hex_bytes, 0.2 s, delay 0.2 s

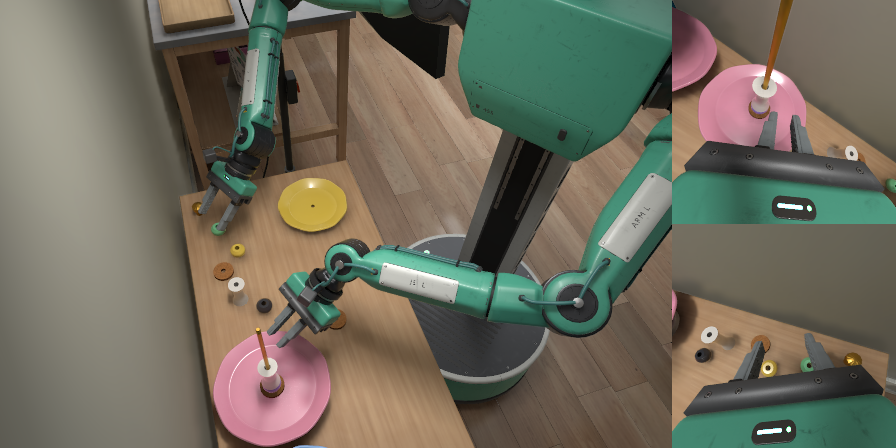R -283 934 738, -51 70 -50, -71 -1 70, 60. L -104 900 424, -63 68 -38, -63 -16 76, 20. Base. Camera 1051, 0 79 61, 100 -1 0

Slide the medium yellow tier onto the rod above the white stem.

83A83A83480080080074E7429FC78F58C6D6722D16800800800
